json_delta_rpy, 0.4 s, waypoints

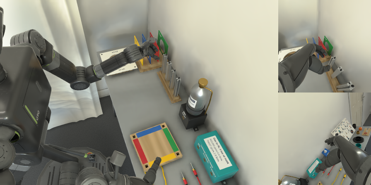R 499 -285 470, 67 57 -48, 66 -75 1, 96, tips 15 -12 123, 21 106 124, 4 106 125, -13 107 122, -28 104 102. L 529 439 207, 67 11 -73, 16 -99 0, 38, tips 15 -20 125, 24 -74 125, 6 -74 126, -10 -40 66, -21 -39 59. Base. Camera 399 -489 1130, 2 59 -80, 100 -4 0

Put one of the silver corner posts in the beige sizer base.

{"right": {"position": {"x": 0.5, "y": 0.1, "z": -0.7}}, "left": {"position": {"x": 22.6, "y": 20.4, "z": -68.3}, "rotation": {"roll": 0.3, "pitch": 0.6, "yaw": 6.1}, "grip": 0.41, "thumb": {"thumb_x": 0.0, "thumb_y": 0.1, "thumb_z": 0.2}, "index": {"index_x": 0.0, "index_y": -0.7, "index_z": -0.2}, "middle": {"middle_x": 0.0, "middle_y": -0.2, "middle_z": 0.2}, "ring": {"ring_x": -0.2, "ring_y": 0.0, "ring_z": -0.4}, "little": {"little_x": -0.5, "little_y": 0.1, "little_z": -0.1}}}
